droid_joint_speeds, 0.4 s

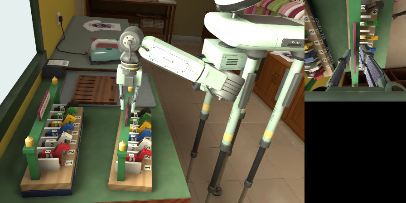R joints -82 110 69 93 68 109 83, 635 250 1040, 0 0 -100, -98 20 0, 24. Torso joints 602. Base. Camera 756 1028 1524, -23 -83 -50, -97 20 10

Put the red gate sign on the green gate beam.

[-0.26, 0.04, -0.30, 0.09, -0.14, 0.22, 0.03, 0.36, 0.000, 0.000, 0.000, 0.000]
